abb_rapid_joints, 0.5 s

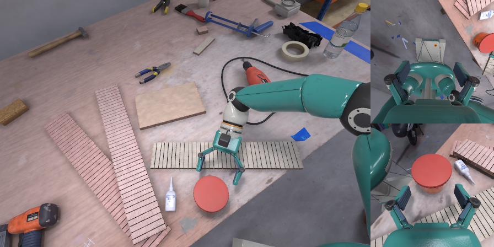R joints 42 28 93 33 81 45, 430 -346 67, 15 83 -55, 98 -18 0, 96. L joints -41 32 66 -15 95 41, 438 -18 264, 0 0 -100, 0 -100 0, 96. Torso joints 425. Camera 440 -168 651, 17 -50 -85, -97 -21 -7
T_ROB_R: MoveAbsJ [42.0,28.0,92.7,32.9,80.8,44.6], vmax, fine, tool0;
T_ROB_R: g_MoveTo 96.0;
T_ROB_L: MoveAbsJ [-40.5,32.5,65.7,-15.1,95.0,41.0], vmax, fine, tool0;
T_ROB_L: g_MoveTo 96.0;
Set_torso [425.3];

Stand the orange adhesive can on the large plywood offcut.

T_ROB_R: MoveAbsJ [38.4,29.1,100.2,35.5,72.0,42.3], vmax, fine, tool0;
